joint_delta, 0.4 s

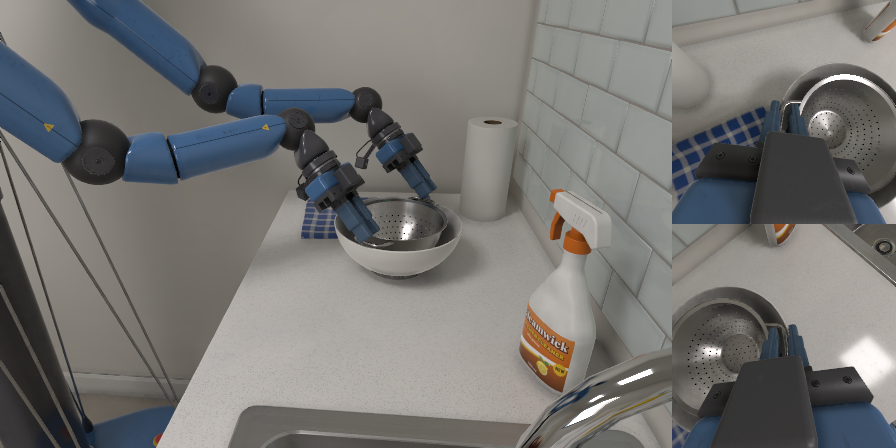R joints -33 32 63 -39 -75 66, 674 4 129, 60 -34 -72, -49 -87 0, 15. L joints 7 40 50 30 -55 -46, 790 208 129, 61 -34 -72, -49 -87 0, 15. Torso joints 830. Camera 704 -733 504, -10 89 -44, 99 10 -2

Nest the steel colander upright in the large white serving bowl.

R468481616498404460540 L520446680481377544540
